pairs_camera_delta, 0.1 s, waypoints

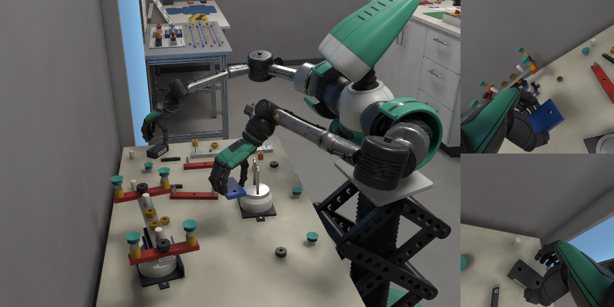R -270 -50 1773, 2 90 45, -90 -18 39, 59, tips 15 10 124, 21 84 126, 4 84 125, -12 84 122, -27 87 109. L 0 83 1287, 2 90 44, 95 -16 29, 46, tips 16 -16 124, 21 -77 126, 4 -77 126, -13 -76 122, -28 -74 109. Base. Camera 786, -3 -90 -44

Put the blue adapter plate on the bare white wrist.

R: position x=+0 y=+0 z=+0 grip=-1 thumb thumb_x=+0 thumb_y=+0 thumb_z=+0 index index_x=+0 index_y=+0 index_z=+0 middle middle_x=+0 middle_y=+1 middle_z=+0 ring ring_x=+0 ring_y=+0 ring_z=+0 | L: position x=+44 y=-73 z=+48 rotation rx=+0.2 ry=+4.7 rz=+1.7 grip=-14 thumb thumb_x=+1 thumb_y=-30 thumb_z=-7 index index_x=+0 index_y=+17 index_z=-3 middle middle_x=+0 middle_y=+10 middle_z=-2 ring ring_x=+0 ring_y=+4 ring_z=-1 little little_x=+0 little_y=+0 little_z=+0 | base forward=+0 left=+1 turn_left=+0.0
